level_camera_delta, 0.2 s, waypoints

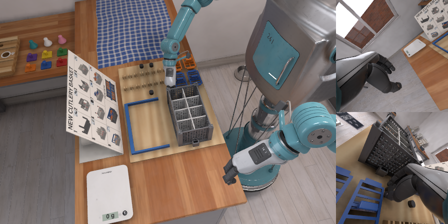R -29 1002 803, 0 100 0, -13 0 -99, 17, tips 15 28 125, 21 61 126, 4 60 126. L 155 634 239, 0 100 0, 95 0 33, 40, tips 15 -19 124, 21 -74 125, 4 -74 125. Base. Camera 1027, -4 83 56, 100 5 0

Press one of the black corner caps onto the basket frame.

R500500500500500500483t501512497i500493498m500499499 L500500500500500500499t500500500i500500500m500500500 B500500500
